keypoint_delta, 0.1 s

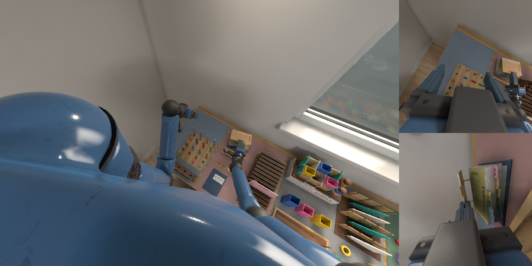R 292 845 436, 33 24 91, -8 97 -22, 2. L -65 612 494, 24 82 51, 95 -9 -31, 94. Base. Camera 1695, 0 86 52, 100 0 0

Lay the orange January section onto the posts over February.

R501509499499505500499497502 L500500500 B500500500
